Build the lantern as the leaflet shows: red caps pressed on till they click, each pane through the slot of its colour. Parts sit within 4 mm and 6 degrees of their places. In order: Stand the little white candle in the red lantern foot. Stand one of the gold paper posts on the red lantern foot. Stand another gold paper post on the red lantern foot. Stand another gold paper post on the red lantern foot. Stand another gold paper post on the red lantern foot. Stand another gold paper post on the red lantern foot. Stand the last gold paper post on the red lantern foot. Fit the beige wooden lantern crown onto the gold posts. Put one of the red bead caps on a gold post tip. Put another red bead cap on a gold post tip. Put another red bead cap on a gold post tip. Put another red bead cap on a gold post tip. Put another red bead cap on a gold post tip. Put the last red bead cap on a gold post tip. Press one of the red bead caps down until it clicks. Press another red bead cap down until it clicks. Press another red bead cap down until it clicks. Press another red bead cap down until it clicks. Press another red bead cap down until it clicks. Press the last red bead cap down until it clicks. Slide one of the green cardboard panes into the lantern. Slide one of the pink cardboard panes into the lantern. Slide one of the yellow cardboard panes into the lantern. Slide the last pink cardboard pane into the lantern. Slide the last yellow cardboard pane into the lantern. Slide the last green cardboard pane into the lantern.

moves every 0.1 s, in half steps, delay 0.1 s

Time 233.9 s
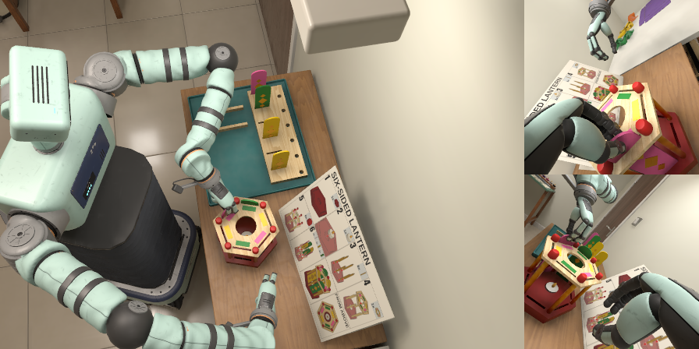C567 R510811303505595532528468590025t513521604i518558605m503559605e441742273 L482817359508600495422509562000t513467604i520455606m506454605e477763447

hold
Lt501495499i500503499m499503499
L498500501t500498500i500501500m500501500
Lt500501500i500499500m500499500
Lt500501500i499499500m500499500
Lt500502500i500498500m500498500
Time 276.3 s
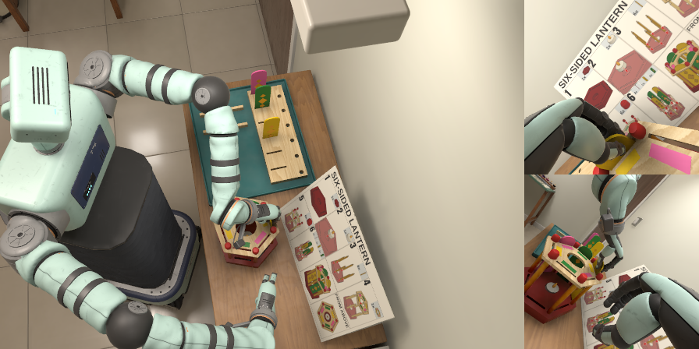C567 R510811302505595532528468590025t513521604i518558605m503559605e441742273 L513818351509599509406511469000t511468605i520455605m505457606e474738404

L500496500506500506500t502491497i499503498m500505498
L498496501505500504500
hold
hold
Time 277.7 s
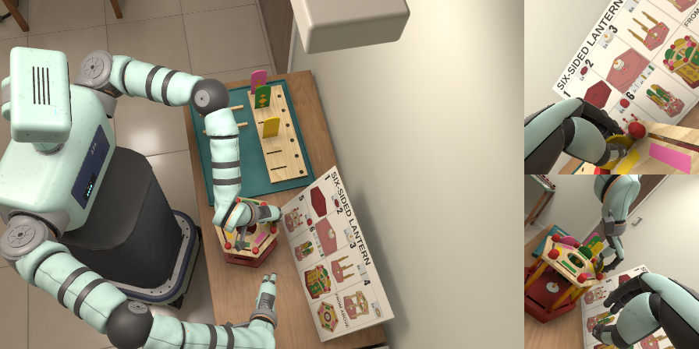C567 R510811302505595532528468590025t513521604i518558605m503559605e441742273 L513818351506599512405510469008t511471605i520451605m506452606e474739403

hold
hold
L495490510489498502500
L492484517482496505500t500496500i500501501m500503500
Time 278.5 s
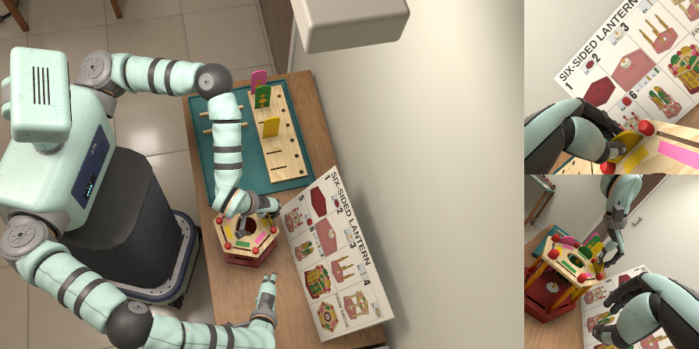C567 R510811303505595532528468590025t513521604i518558605m503559605e441742273 L511815354503600497406501466004t512468605i520452606m506452606e476735413

Lt501495498i500503498m499502498
Lt501491496i499504497m499503497
Lt502490496i499502498
Lt501490497i499504499m500504499
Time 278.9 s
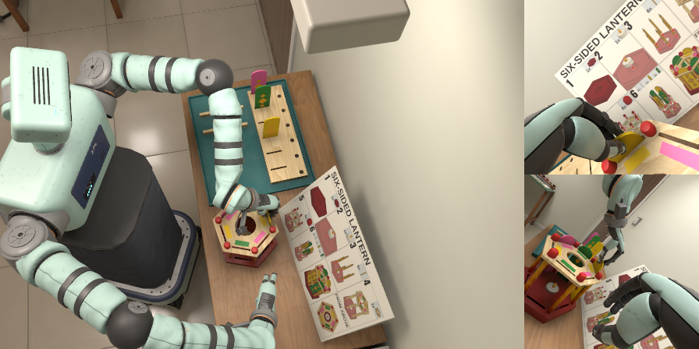C567 R510811302505595532528468590025t513521604i518558605m503559605e441742273 L511814355502600495406500465000t512467605i520454605m505454605e476735414

hold
Li499506498m500505498
hold
hold
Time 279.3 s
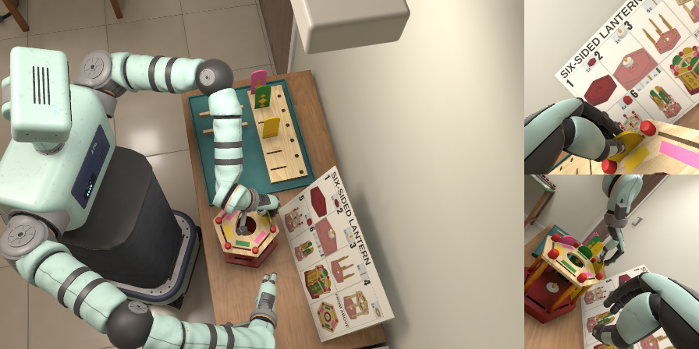C567 R510811302505595532528468590025t513521604i518558605m503559605e441742273 L511814355502600495406500465000t512466605i521454606m506454606e476735414

hold
hold
R488502508500506500500
R478508514500512500500
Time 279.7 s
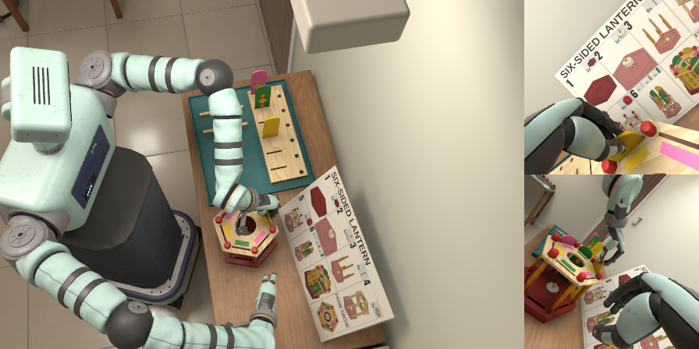C567 R510811302505595532528468590025t513521604i518558605m503559605e441742273 L511814355502600495406500465000t512467605i521455605m506454605e476735414

R464516518500520500500
R451524524500528500500
R445528528500532500500
R447528529500532500500
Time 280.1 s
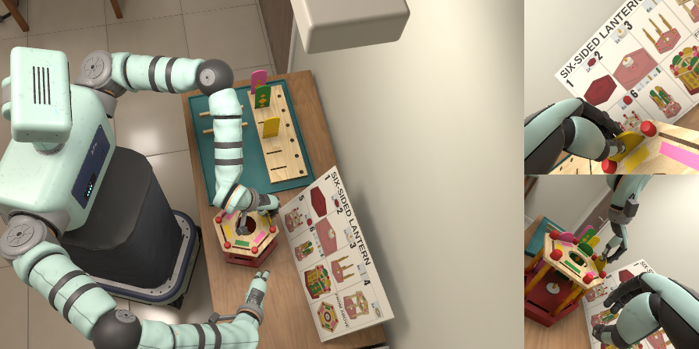C567 R503815306509595531542468585025t513521604i518558605m503559605e435736268 L511814355502600495406500465000t512467605i521455605m506454605e476735414

R460520523500524500500
R474512515500514500500
R485506507500508500500
R495500503
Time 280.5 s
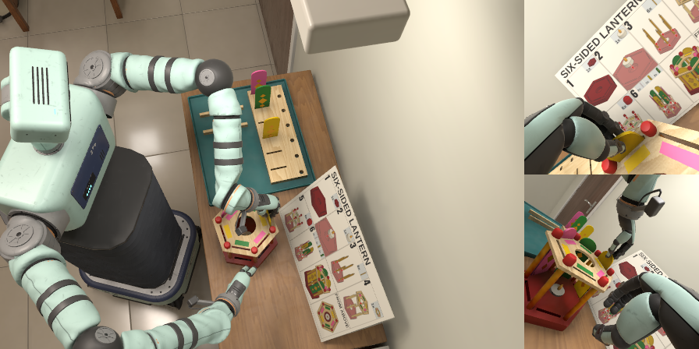C567 R495820310515595529556468576025t513521604i518558605m503559605e428736260 L511814355502600495406500465000t512467605i521455605m506454605e476735414

hold
hold
L497494502t502490497
L498490501
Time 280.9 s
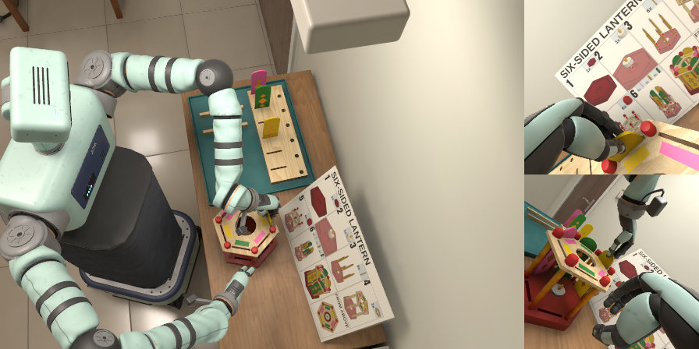C567 R494821311516595529557468575025t513521604i518558605m503559605e428736260 L511814355502600495406500465000t512467605i521455605m506454605e476735414

L498492501504500500500
L499494498507500500500
L498496497507500500500
L499498498507500500500
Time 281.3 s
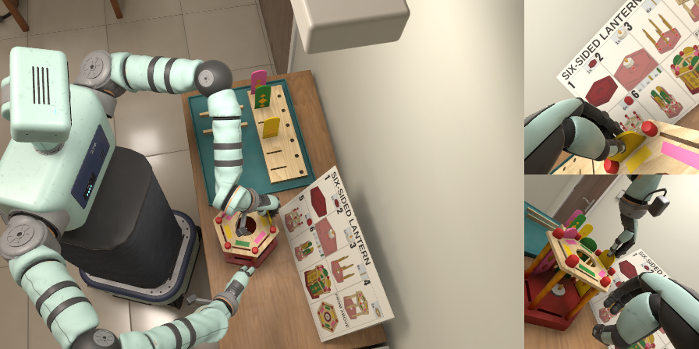C567 R494821311516595529557468575025t513521604i518558605m503559605e428736260 L511813354502600498406501465000t513467605i521455605m506454605e476735412

hold
hold
L497496502500500500500
hold
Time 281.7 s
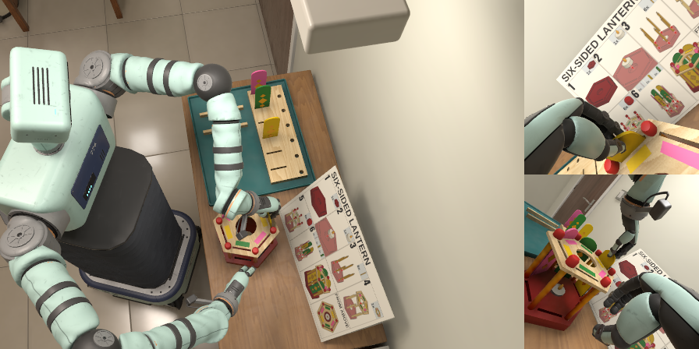C567 R494821310516594529557468575025t513521604i518558605m503559605e428736260 L511814354501600501406502465000t513467605i521455605m506454605e475735410

hold
L500498500503500505500
L502500499505500508500
hold
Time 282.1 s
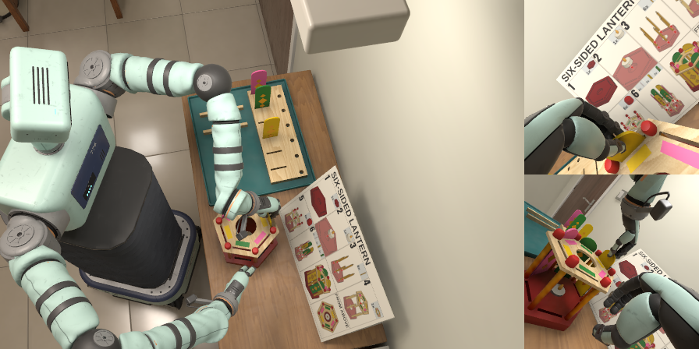C567 R494821311516595529557468575025t513521604i518558605m503559605e428736260 L511814354500600502406501465000t513467605i521455605m506454605e475735410

hold
hold
hold
L499498503
L499502503
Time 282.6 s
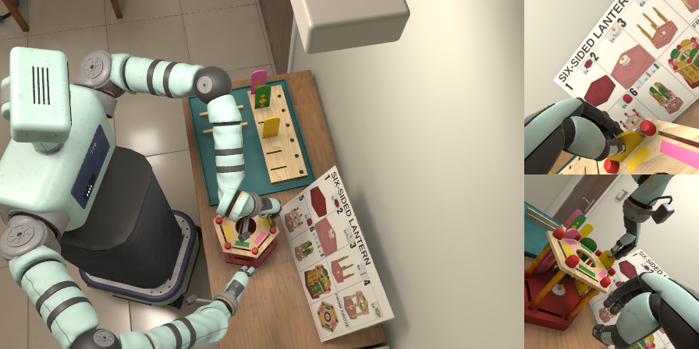C567 R494821311516594529557468575025t513521604i518558605m503559605e428736260 L512814354498600504406499465000t513467605i521455605m506454605e475736409

L499504503
L498504501
L497504502
hold
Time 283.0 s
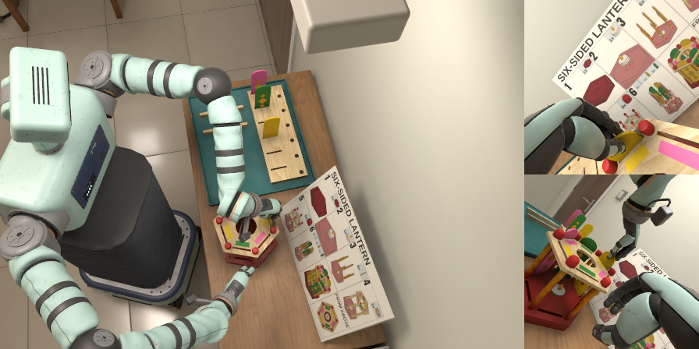C567 R494821311516594529557468575025t513521604i518558605m503559605e428736260 L512815353498600504406499465000t513467605i521455605m506454605e475736409

hold
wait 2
L498496504
L498490504
L498492501502500499500
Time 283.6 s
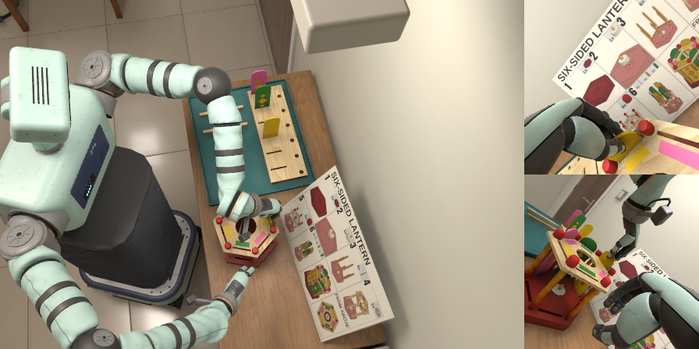C567 R494821311516594529557468575025t513521604i518558605m503559605e428736260 L512814354498600504406499465000t513467605i521455605m506454605e475736409

L498494501503500498500t503490496
hold
L497496502
hold
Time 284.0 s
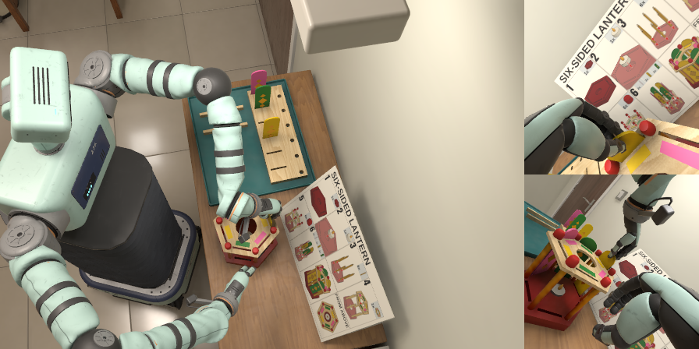C567 R494821310516594529557468575025t513521604i518558605m503559605e428736260 L512814353498600505406500465000t513467605i521455605m506454605e475736408

hold
hold
L498498504499500498500
L497500502
L498502501
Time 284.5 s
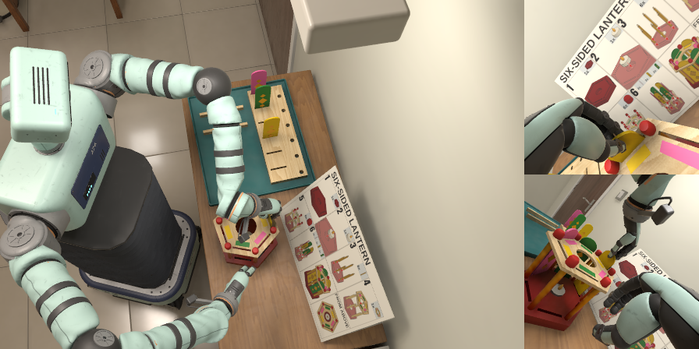C567 R495821311516594529557468575025t513521604i518558605m503559605e428736260 L512814354499600505406501465000t513467604i521455605m506454605e475736408

L499504503
L498502504
L498500504
hold
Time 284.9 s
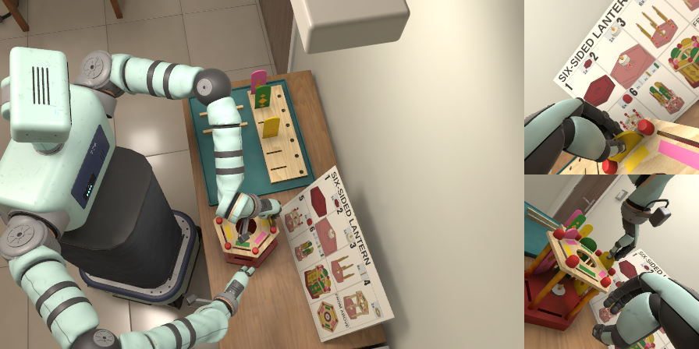C567 R494821311516594529557468575025t513521604i518558605m503559605e428736260 L512815353499600505406501465000t513467604i521455605m506454605e475736408

hold
L498502501
L498506501
L498508504
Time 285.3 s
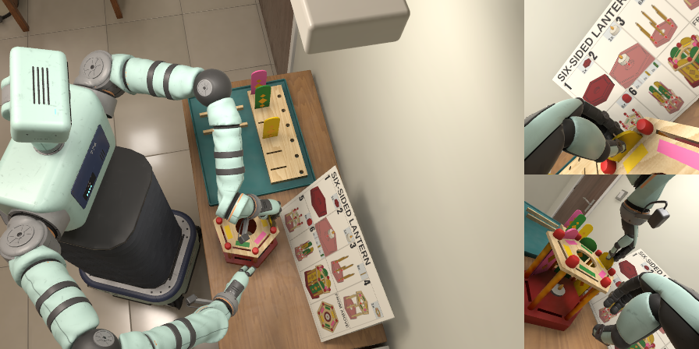C567 R494821311516594529557468575025t513521604i518558605m503559605e428736260 L512816353499600505406501465000t513467604i521455605m506454605e475737408

L498506504
hold
L499498503
hold
hold
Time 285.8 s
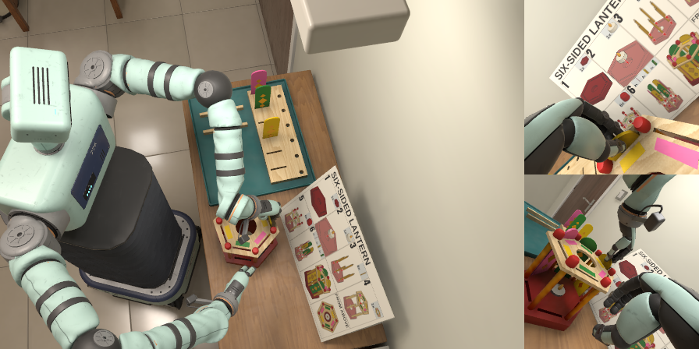C567 R494821311516594529557468575025t513521604i518558605m503559605e428736260 L512817354499600505406501465000t513467605i521454606m506454605e475738408

Lt501492498i499503499m500503499
Lt500497500i499501500m500501500
Lt500501500i500499500m500499500
Li500499500m500499500
Lt500502499i500498499m500498499
Lt500502500i500498500m500497500
Lt500506500i500494500m500494500
Li500495500m500496500
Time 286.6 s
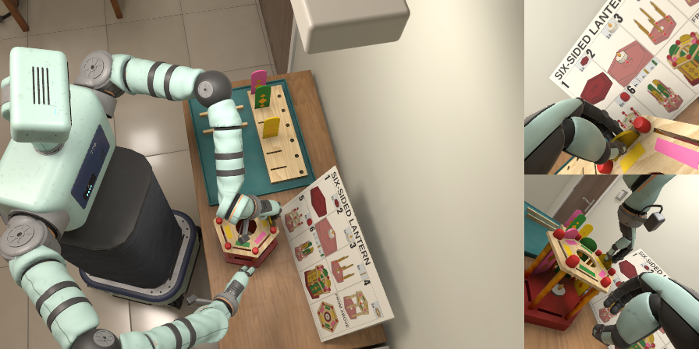C567 R494821311516595529557468575025t513521604i518558605m503559605e428736260 L512818354499600505406501465005t513469604i521452605m506452605e475738408

hold
Lm499499500
Lt500502500i499498500m499498500
L497490502t500503500i499497500m499497500
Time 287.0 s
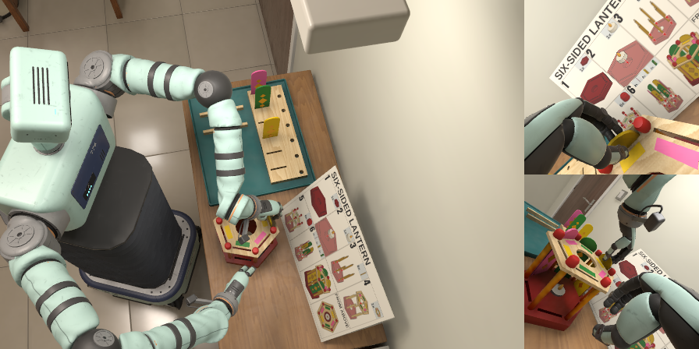C567 R494821311516594529557468575025t513521604i518558605m503559605e428736260 L512817354499600505406501465014t513474605i521447605m506448605e475738408

L497484502
L499482503m500498500
L499482503
L497488502
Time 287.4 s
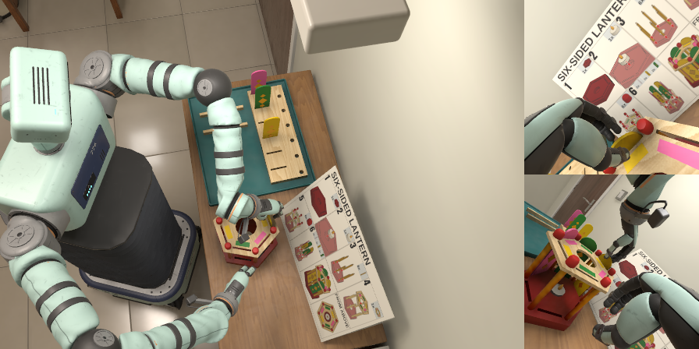C567 R494821311516594529557468575025t513521604i518558605m503559605e428736260 L512815354499600505406501465020t513477605i520445605m505445605e475736408

hold
hold
hold
Le506518506
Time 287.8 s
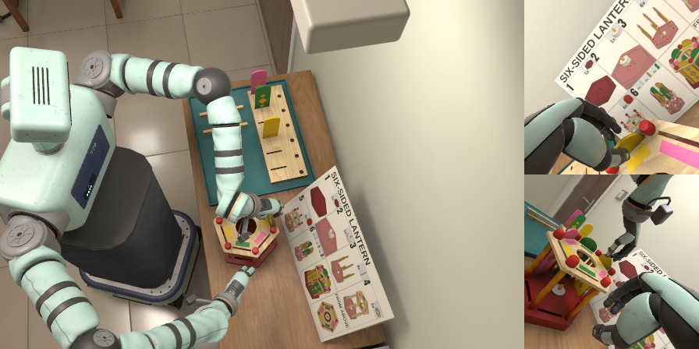C567 R494821311516594529557468575025t513521604i518558605m503559605e428736260 L512814354499600505406501465020t513477605i520444605m505444605e475736408

Le517552522
Le522578534
Le518590531
Le510594527
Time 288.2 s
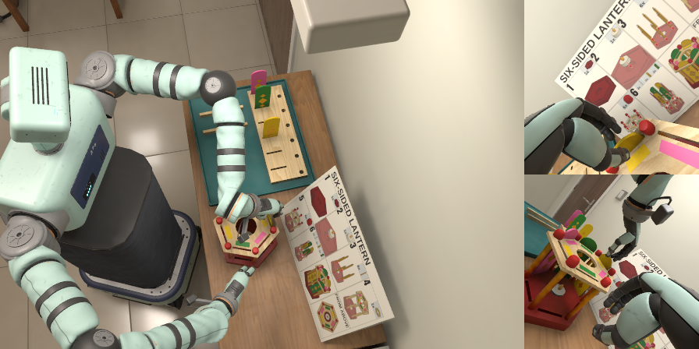C567 R494821311516594529557468575025t513521604i518558605m503559605e428736260 L512814353499600505406501465020t513477605i520444605m505444605e478745413

Le502596518
L497498502e494598509
Le487600501
Le480598494
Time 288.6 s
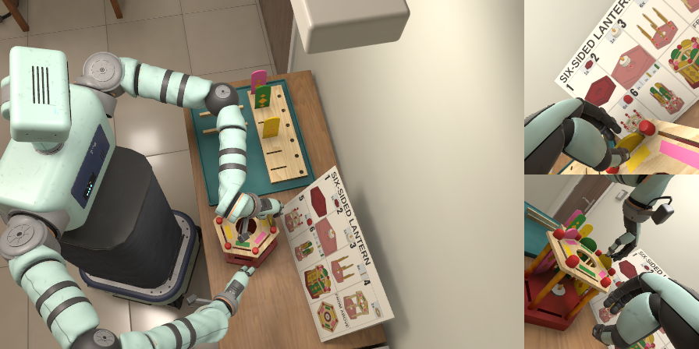C567 R494821311516595529557468575025t513521604i518558605m503559605e428736260 L512814353499600505406501465020t513477605i520444605m505444605e479764417

Le472592487
Le478558488
hold
L497498502
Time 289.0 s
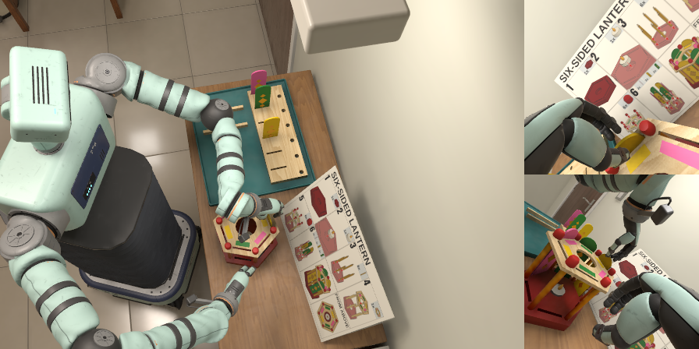C567 R495821311516595529557468575025t513521604i518558605m503559605e428736260 L512814354499600505406501465020t513477605i520444605m505444605e474782416

hold
hold
R509492499500494500500 L495486515500504500500
R519484493500488500500 L490474533500510500500e513482539
R532474487500478500500 L485468562498518501500e516476577
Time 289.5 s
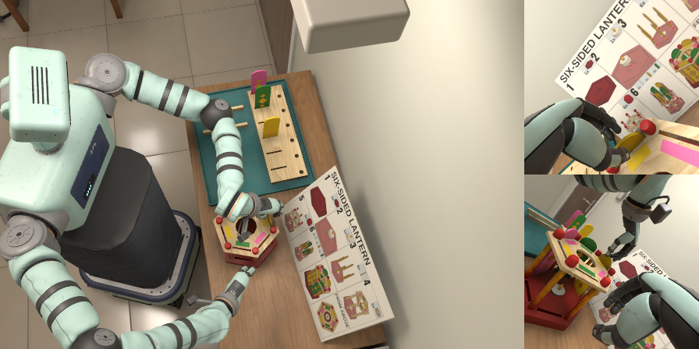C567 R495820310515594529556467576025t513521604i518558605m503559605e429736261 L512813355499600505406501466020t513477605i520444605m505444605e474782417

R544468479500472500500 L482466590498526501500
R548466479498468501500 L482470602499530503500
R546466480497468499500 L483474603499534503500
R536472482499476498500 L484480598499536503500e467524612
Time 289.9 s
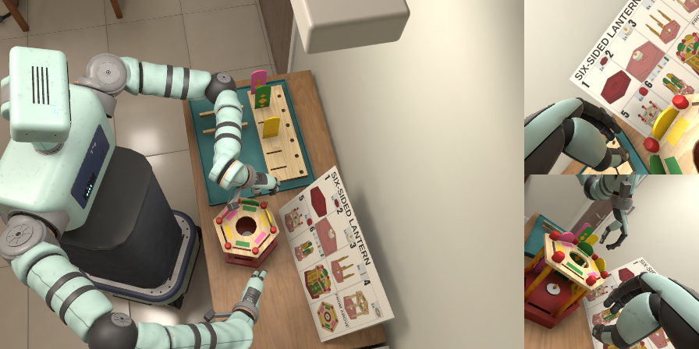C567 R504814306508594532540468586025t513521604i518558605m503559605e436737268 L509807371500600504401501483020t513477605i520444605m505444605e476779438

R520480487500486500500 L486484592501538502500e457526604
R507490493500492500500 L488488589501538502500
L490490585499536503500
L491492582499536503500
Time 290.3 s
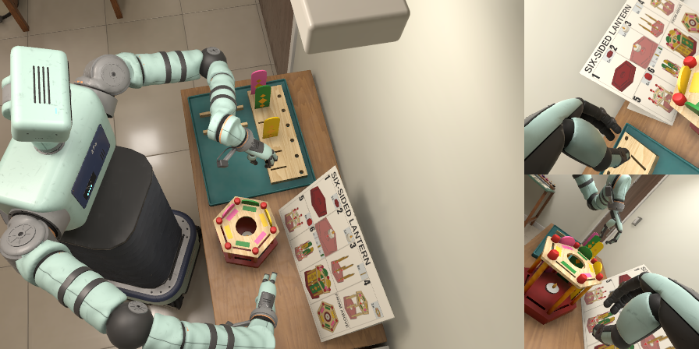C567 R510811303504595532528468591025t513521604i518558605m503559605e441742273 L506804392500600504401500512020t513477605i520444605m505444605e467783462

L493494581501538502500e440506577
L494496580501538502500e436506567
L493496578499536503500e438502559
L493496578501536502500e441500549
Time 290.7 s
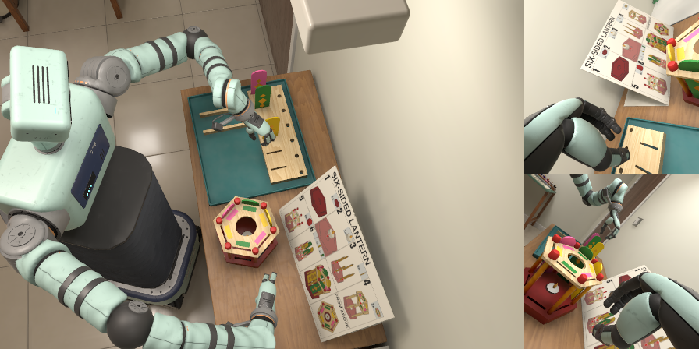C567 R510811303504595532528468591025t513521604i518558605m503559605e441742273 L504803410500600503408498539020t513477605i520444605m505444605e453784480

L495498577501538502500
L495498577501538502500
R497496499 L496502579501536502500
L495502581501536502500e463506519
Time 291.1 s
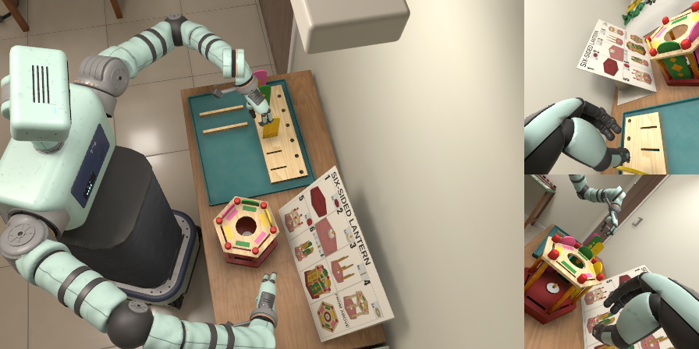C567 R510811303504595532528468591025t513521604i518558605m503559605e441742273 L504803427499600503423497563020t513477605i520444605m505444605e439784491

L495504581501538502500e470508512
L496506583503538501500e479502509
L498506589503538501500e485498507
L498510594504538502500e496494505
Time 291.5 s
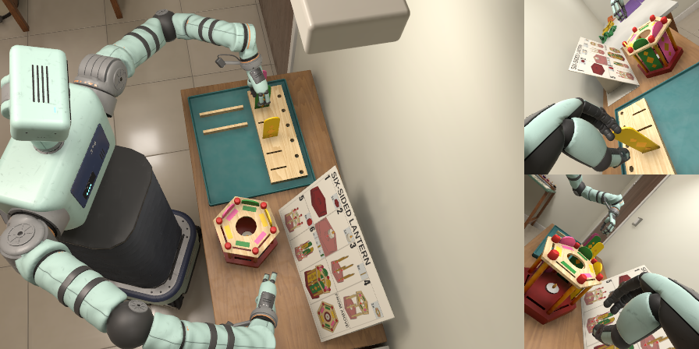C567 R510810303504595532528468591025t513521604i518558605m503559605e441742273 L503804446499600503443497582020t513477605i520444605m505444605e431785495

L499514598504536502500e501494502
L500516600504534502500e507502496
L499520595504530502500
L499522569503522501500
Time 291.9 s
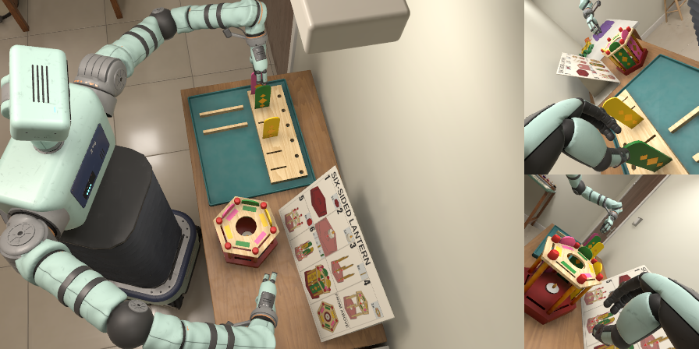C567 R510810303504595532528468591025t513521604i518558605m503559605e441742273 L503807467499600504467496594020t513477605i520444605m505444605e430784496

L498518542503512501500
L497508518
L498500504504502500500
hold
